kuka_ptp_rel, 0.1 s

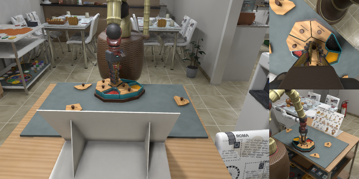R joints -3 13 43 104 0 21 138, 478 27 94, 0 0 -100, -70 71 0, 14. Torso joints 301. Base. Camera 1496 195 599, -87 -4 -48, -7 100 3

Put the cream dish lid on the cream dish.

PTP_REL {A1 0.01, A2 0.12, A3 0.06, A4 -0.06, A5 -0.06, A6 -0.08, A7 -0.20}
GRIP(0.2)
